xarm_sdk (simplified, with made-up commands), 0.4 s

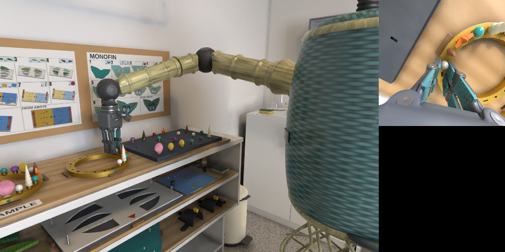R 815 -183 870, 0 1 -100, 21 98 1, 16. Base. Camera 332 661 1162, 19 -96 -21, -98 -20 0
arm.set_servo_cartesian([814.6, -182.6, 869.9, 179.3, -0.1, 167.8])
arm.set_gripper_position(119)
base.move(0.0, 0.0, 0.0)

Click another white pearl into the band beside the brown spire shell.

arm.set_servo_cartesian([814.7, -183.0, 869.9, 179.9, 0.4, 167.8])
arm.set_gripper_position(257)
